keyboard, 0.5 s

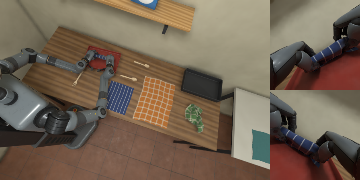R -119 1109 701, -7 79 61, 13 -60 79, 4, tips 17 32 123, 24 52 124, 6 52 124, -13 41 66. L -235 1110 723, 34 79 51, -21 59 -78, 6, tips 17 -33 123, 24 -55 125, 6 -56 125, -13 -41 65. Base. Camera 1146, 11 94 33, 99 -11 0

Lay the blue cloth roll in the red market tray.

R> a2 f3 s4 k9 j2 x1 L> f3 s4 k9 j2 x1
